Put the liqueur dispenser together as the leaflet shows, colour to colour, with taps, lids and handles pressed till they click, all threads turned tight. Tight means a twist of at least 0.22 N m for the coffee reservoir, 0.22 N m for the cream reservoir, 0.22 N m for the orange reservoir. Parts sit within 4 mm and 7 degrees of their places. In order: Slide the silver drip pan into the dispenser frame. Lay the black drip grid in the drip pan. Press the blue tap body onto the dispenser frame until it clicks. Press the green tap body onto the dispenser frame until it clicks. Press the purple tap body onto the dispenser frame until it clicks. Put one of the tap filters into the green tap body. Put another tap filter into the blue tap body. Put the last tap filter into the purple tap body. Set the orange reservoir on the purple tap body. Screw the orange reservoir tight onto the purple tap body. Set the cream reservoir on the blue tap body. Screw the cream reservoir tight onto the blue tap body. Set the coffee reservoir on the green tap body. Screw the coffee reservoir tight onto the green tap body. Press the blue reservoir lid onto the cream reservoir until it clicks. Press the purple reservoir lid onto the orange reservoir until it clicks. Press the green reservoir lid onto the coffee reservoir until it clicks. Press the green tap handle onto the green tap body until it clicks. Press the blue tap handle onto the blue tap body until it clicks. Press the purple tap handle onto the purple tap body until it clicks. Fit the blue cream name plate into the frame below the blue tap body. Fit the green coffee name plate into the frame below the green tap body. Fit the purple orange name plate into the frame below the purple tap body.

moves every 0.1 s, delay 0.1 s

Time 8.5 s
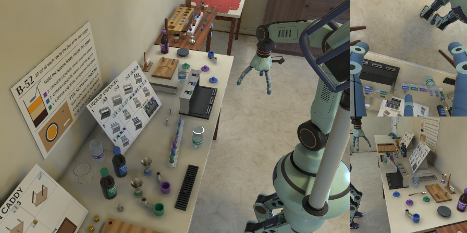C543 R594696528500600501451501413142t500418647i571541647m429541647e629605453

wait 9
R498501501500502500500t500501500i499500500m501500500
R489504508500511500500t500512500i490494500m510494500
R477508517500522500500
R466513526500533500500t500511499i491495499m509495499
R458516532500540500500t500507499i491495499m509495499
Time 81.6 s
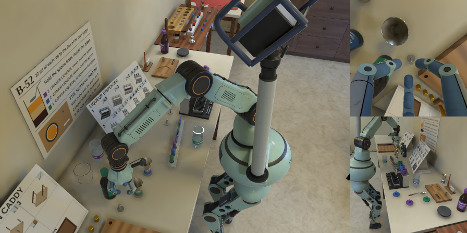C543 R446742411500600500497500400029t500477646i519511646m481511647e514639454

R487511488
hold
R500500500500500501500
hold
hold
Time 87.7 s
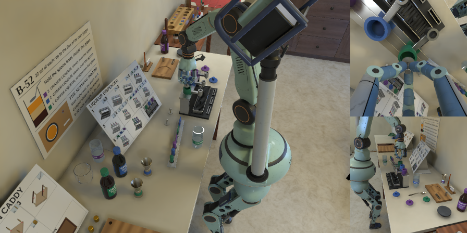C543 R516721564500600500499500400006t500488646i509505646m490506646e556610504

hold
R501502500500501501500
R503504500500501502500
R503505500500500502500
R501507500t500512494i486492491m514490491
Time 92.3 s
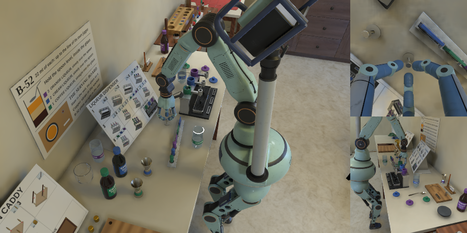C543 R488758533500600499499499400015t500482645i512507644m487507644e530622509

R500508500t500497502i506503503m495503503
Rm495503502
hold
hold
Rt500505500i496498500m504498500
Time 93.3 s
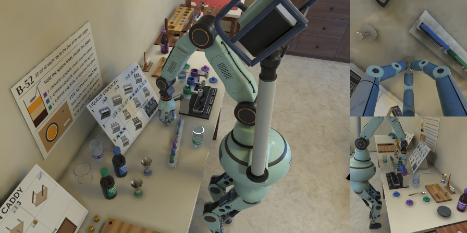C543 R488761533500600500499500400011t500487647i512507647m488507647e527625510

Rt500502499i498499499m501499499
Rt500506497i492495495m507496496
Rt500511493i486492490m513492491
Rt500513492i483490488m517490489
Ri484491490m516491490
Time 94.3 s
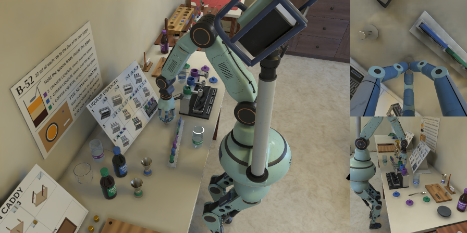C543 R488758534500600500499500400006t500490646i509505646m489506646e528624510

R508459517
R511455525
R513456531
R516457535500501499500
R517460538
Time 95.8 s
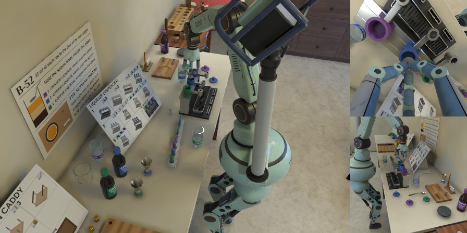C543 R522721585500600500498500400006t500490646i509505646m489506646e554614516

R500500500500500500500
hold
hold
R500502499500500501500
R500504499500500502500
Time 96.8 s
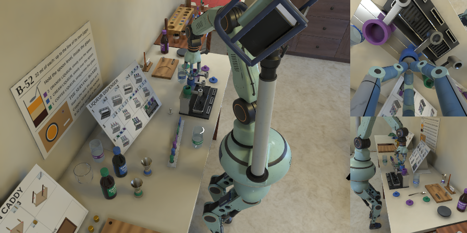C543 R522724585498600500498500400006t500490646i509505646m489506646e554615518

R500513500
R500509500
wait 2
Rt500509496i488494493m512493493
Rt500503499i496498498m504497498
Rt500499500i501500500m499501500
Rt500497500i503502500m497502500
Rt500495500i504502500m496502500
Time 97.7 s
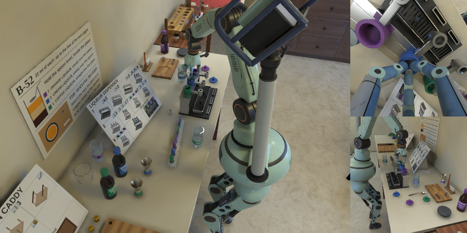C543 R522728585498600500498500400008t500489647i510506647m489507646e553616520

Rm497502500
Rt500497500m499501500
Rt500497500i502501500
Rt500497500
hold
Rt500497501i502501501
hold
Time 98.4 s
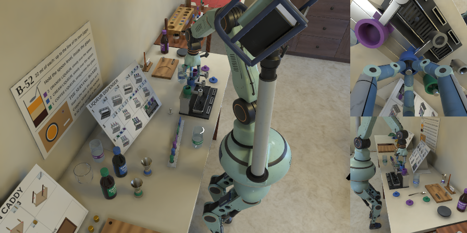C543 R522728585498600500498500400016t500485645i514508646m485509646e553616520

Rt500497502
R501498501t500490502i508505501m496502500
R500490500t500488502i509505501m495502500
R499481499500502500500t500491501i508505501
R494477495500512500500t500499500i502501500
R489479490499523499500i499499500
R483487485499533499500t500503499
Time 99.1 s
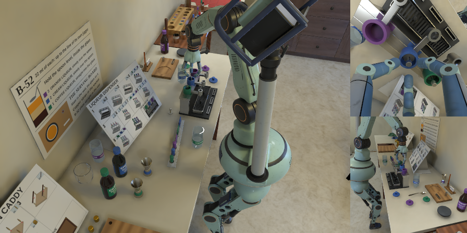C543 R521721584498600500491500400033t500474647i522513647m481511646e554614516

R478495482499540499500
R477502480499543499500
R477506480499544500500
R476510480500545500500
R475512479499546499500
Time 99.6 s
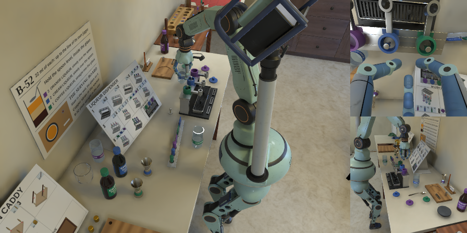C543 R510719575499600500427499432030t500477646i520511647m481511646e552613512

R475514480499545499500
R475517480500545500500
R476521479500545500500
R478524479500546500500
R483529482500544500500
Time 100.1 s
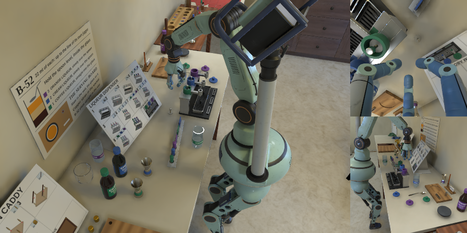C543 R497728563500600500400500510030t500477646i520511647m481511646e545615511

R489532484500540500500
R497533489499533500500
R503530494499523500500
R504518498500512501500
hold
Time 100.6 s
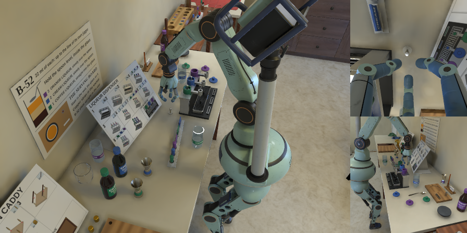C543 R492745556501600500428501569030t500477646i520511647m481511646e537621515

hold
R500499500500500500500
R500500500
hold
R500502500i499500499
R500511500t500503499i494497498m504498499
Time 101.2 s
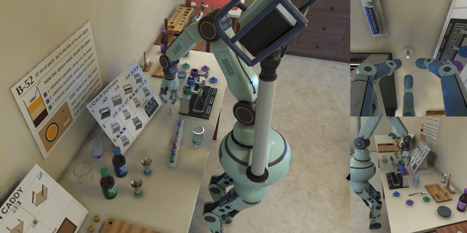C543 R493746556500600500430500572030t500477646i520511647m481511646e537621515

R501522500t500502500i497499500m502499500
R501528500t500504499i494497498m505497498
R500528500t500501501i501500501m500500501
R500523500t500503499i495497498m505497498
R501517500t500498501i502501501m498501501
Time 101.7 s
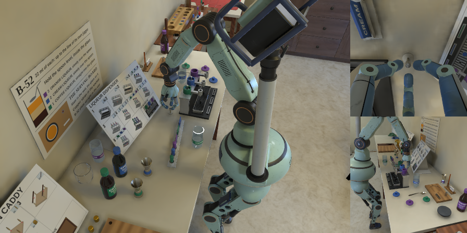C543 R493758556500600500430500572022t500481646i516509646m484509646e531626519

R501508500t500499501
hold
R500500500
hold
Rt500506499i496498500m503498500
hold
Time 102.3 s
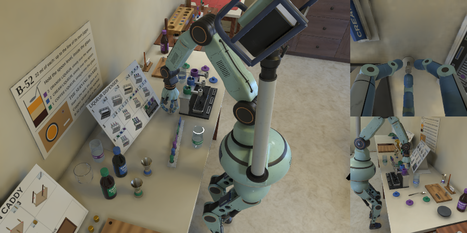C543 R493762556500600500430500572024t500480647i517510646m483510646e529628521

Rm504498500
Rt500504500i496498500m504498500
Rt500504500i496498500m504498500
Ri496498500m504498500
Rt500504500i496497500m504498500
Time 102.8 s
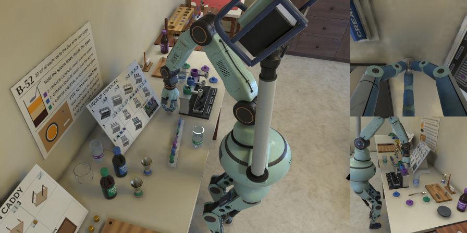C543 R493762556500600500430500572011t500488646i511507647m488507646e529628521

Rt500501500i498498499m502499499
Rt500506497i492495495m508495495
Rt500511494i486492491m514492491
Rt500512493i484491489m516491490
hold
Ri485492491m515492491
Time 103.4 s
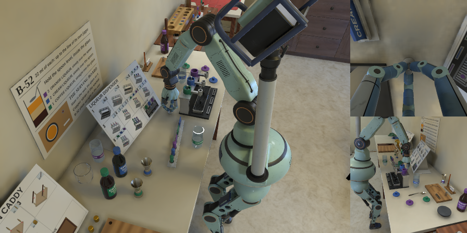C543 R493762556500600500430500572007t500490646i510506646m489506646e529628521

hold
hold
R499489500
R497478500
R495466503500501500500
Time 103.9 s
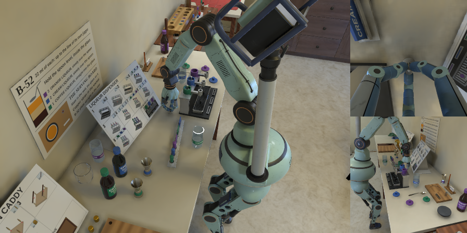C543 R493760556500600500430500572006t500490646i510506646m489506646e530627520

R494458508500502500500
R501455517500500500500
R510457525500497499500
R518459533500495499500
R523462538500494500500
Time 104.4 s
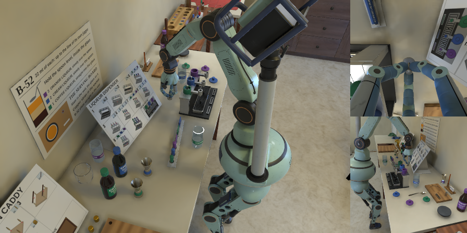C543 R493738563500600500430500571006t500490646i510506646m489506646e540619515

R528466542500493500500
R530472542499493499500
R534476544500492499500
R536483544500492500500
R539492542500493500500
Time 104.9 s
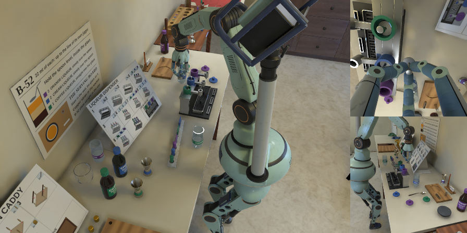C543 R509721585500600499421500561006t500490646i510506646m489506646e548617520

R540499539500493499500
R533505531501494499500
R523508522501496499500
R512506512
hold
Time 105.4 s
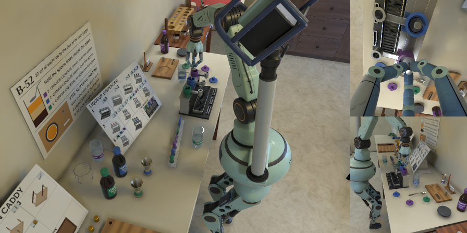C543 R528720603500600499414501552006t500490646i510506646m489506646e553621530

Rm514491491
hold
hold
R500502500
R500504500
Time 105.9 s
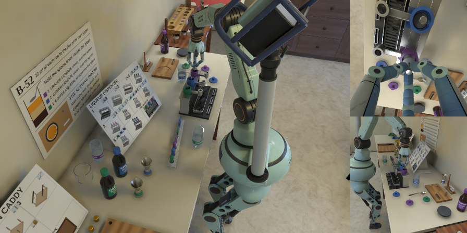C543 R529721604501600500414501552006t500490646i509506646m489506646e553621530

R500506500
R500508500
R500508501
R500508501
R500511500
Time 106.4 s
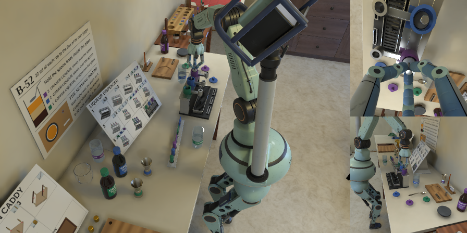C543 R529724605501600500414501552006t500490646i509506646m489506646e553622532

R500513500
R500509500
hold
hold
Rt500505497i492496496m508495496
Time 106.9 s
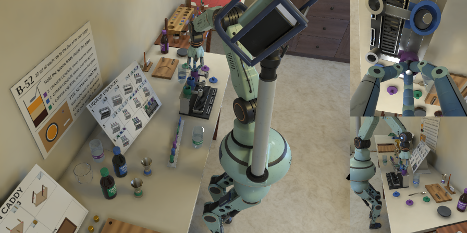C543 R529728605501600500414501552008t500489646i510506646m489506646e552623533

Rt500499500i499500500m501500500
Rt500498500i502501500m498501500
Rt500496500i504502500m497502500
hold
Rm498501500
Rt500497501m498501500
Rt500497501
Rt500496501i502501500m498501500
hold
Rt500496502i502501501m498501501
Rt500496502i502501501
Rm498501501
R500495499t500480502i515509501m485509501
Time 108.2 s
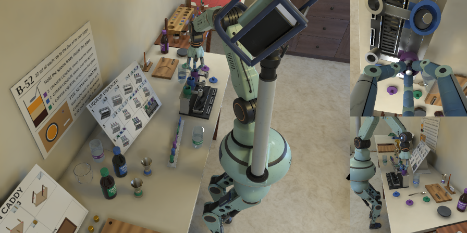C543 R529728605501600500414501552014t500486645i513508646m486508645e552623533

R499484498t500463501i529517500m471517500
R495475491500499500500t500466500i527516500
R489472478500496500500t500483499i516509500m485509500
R481476463500494500500t500498500
R475482451500493500500
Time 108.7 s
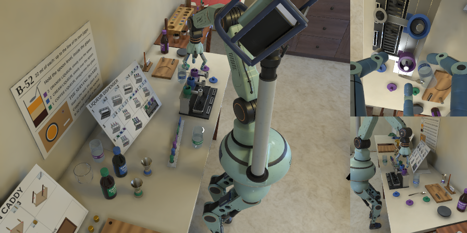C543 R526719600501600500413501549079t500451646i540523646m460523646e553619527

R471488444499492500500m501500500
R470493443499492500500
R468496442499491501500
R467498442499491501500
R466499442499491500500
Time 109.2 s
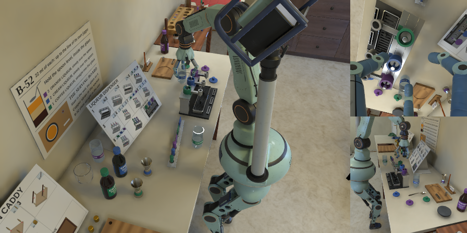C543 R511713571501600500407501536078t500453647i540523647m460524646e554611508

R465499443499491500500
R463500444499491501500
R462500446499492501500
R460500448499492501500
R458500448499491500500
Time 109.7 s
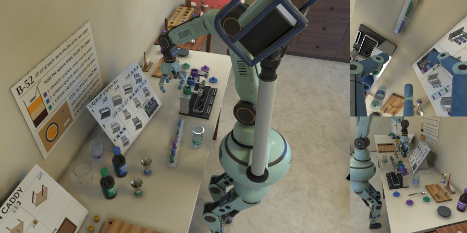C543 R491713541501600500402501521078t500453647i540523647m460524646e554609498

R458500449499491500500
R456500449499491501500
R456500451499492501500
R454500451499492501500
R453501451499491501500
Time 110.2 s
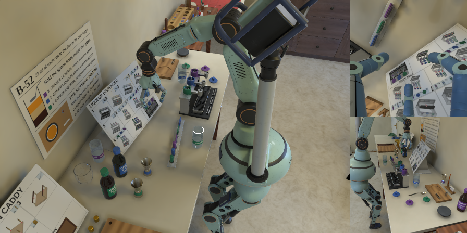C543 R469713514501600500400501505078t500453647i540523647m460524646e544612494

R453501453499491501500
R453502454499492501500
R452503454499492501500
R450504455499492501500
R449507457500492501500
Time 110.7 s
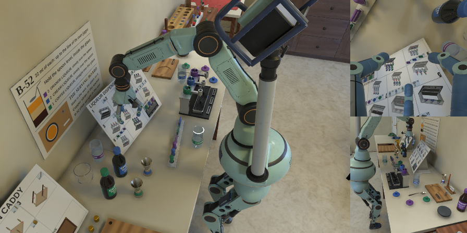C543 R443713489501600500401501489078t500453647i540523647m460524646e525622488

R447512462500492501500
R446518470499493501500
R452522482499496501500
R461523492500498501500
R475518499500499501500
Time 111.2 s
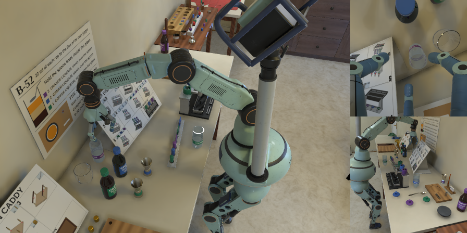C543 R416720471501600500403500477078t500453647i540523647m460524646e501647479

R490509501
hold
hold
hold
R498511501t500502500i498499500m502499500
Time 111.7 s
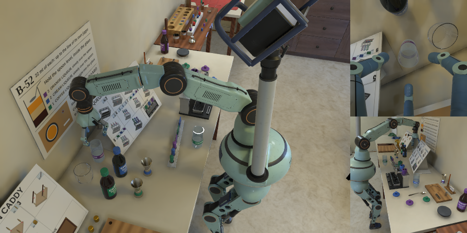C543 R410725471500600500403500476078t500453647i540523647m460524646e496656478

R497523502t500507499i492495499m508495499
R498529502t500502500i497498500m503498500
R499528501t500508499i491495499m509495499
R500524500t500500501i501500500m499500500
R501517500
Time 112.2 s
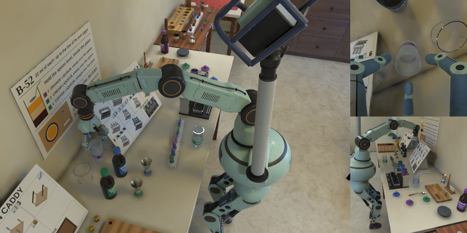C543 R409735471500600500403500476067t500458646i535520646m465520646e494660479

R500508500m497502501
R500502500t500499500
hold
hold
Rt500506500i496498501m504497500
hold
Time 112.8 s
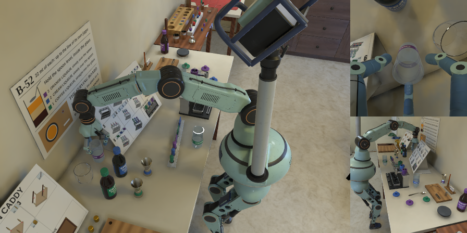C543 R409740471500600500403500476068t500458647i536520646m464521647e494661479

Rt500506500m504497500
Rt500506500i495498500m505497500
Rt500506500i495497500m505498500
Rt500506500i495497500m505498500
Rt500506500i495497500m505497500
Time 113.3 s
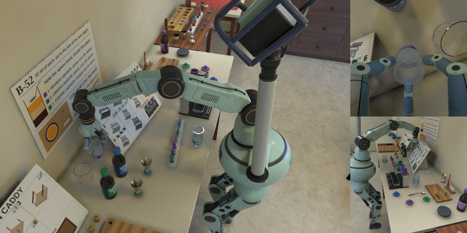C543 R409740471500600500403500476053t500467647i531518647m470517647e494661479

Rt500504498i495497498m505497498
Rt500510496i487493495m512493495
Rt500515494i480488492m519489492
Rt500516494i480488491m520488492
Rm519489492
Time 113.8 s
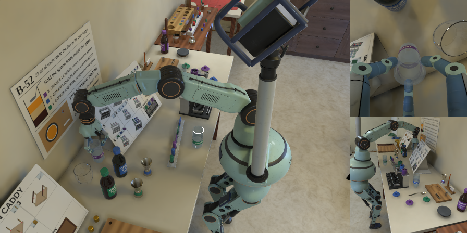C543 R409740471500600500403500476048t500470646i528517647m472516646e494661479

hold
hold
R501490500
R503478500500499500500
R513466498500495500500
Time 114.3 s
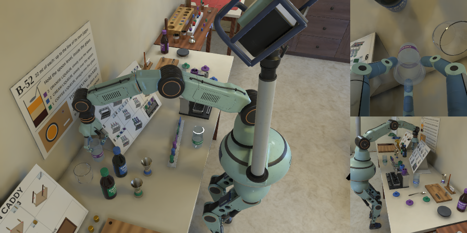C543 R409737471500600500403500476048t500470646i528517646m472516646e494660479

R524461498500492500500
R534460501500488500500
R541465507500485499500
R542471519500483499500
R539479531500483499500
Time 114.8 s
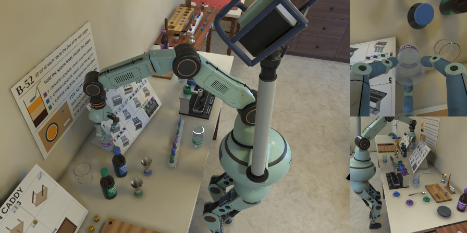C543 R425718472499600500410499456048t500470646i528517646m472516646e508638480

R535486541500481499500
R532490549500480499500
R530495553500480499500
R528498554500480499500
R525502554500479499500
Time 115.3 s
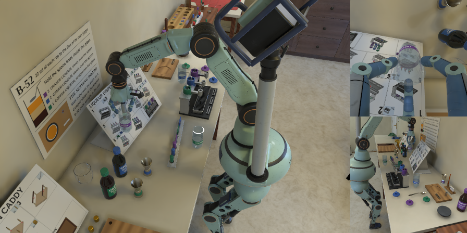C543 R443712497500600499431499427048t500470646i528517646m472516646e524623490

R523505552500480500500
R518509542500484500500
R513510530501488499500
R507507515501493499500
R502502504
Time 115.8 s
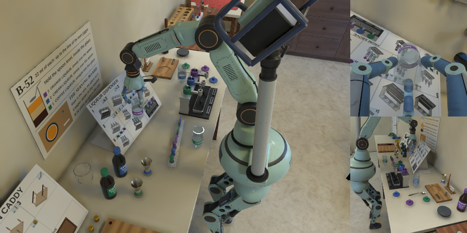C543 R454716519501600499456500410048t500470646i528517646m472516646e530620498

hold
hold
hold
B499497500
B497492500
B494485500
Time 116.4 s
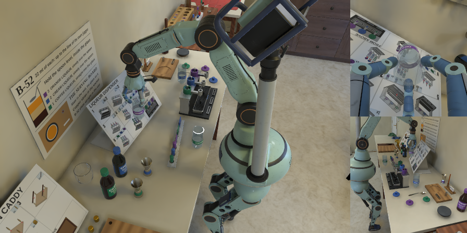C543 R454716519501600500457500410048t500470646i528517646m472516646e531620498

B492480500
Ri481487492 B490475500
B489471500
B488468500
B487466500
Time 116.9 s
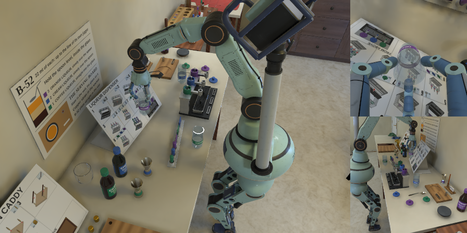C543 R461716529501600500456500410048t500470646i528516646m472516646e538620508

B486465500
B486465500
B486465499
B487467499
B488470500
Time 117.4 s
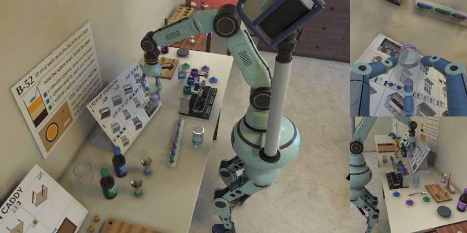C543 R474716546501600500456500410048t500469646i528516646m472516646e550620524

B490474500
B491478500
B493483500
B496488500
B498494500
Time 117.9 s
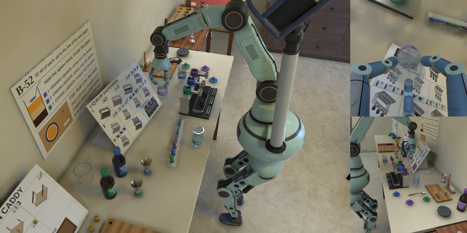C543 R483716557501600499456500410048t500469646i528516646m472516646e559620536

hold
R499500499
hold
hold
R509494511500495500500
